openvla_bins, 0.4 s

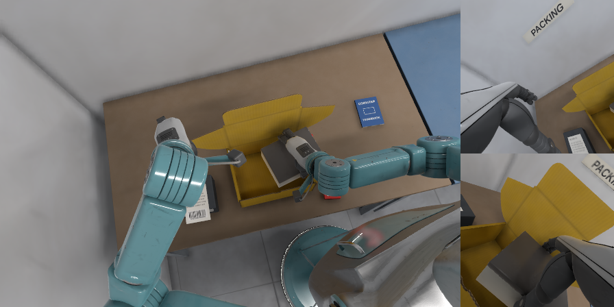R 180 11 954, 5 22 97, -44 -87 22, 96, tips 15 -10 122, 21 115 118, 4 112 123. L -85 -1 647, 10 32 94, 46 82 -33, 96, tips 15 12 123, 21 -106 124, 4 -106 125. Base. Camera 1096, -10 -32 -94

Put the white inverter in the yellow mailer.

85 132 131 133 141 165 249 128 127 128 128 127 128 128 128 128 128 128 128 128 128 128 255 128 128 128 128 128 128 128 128 128 128 128 128
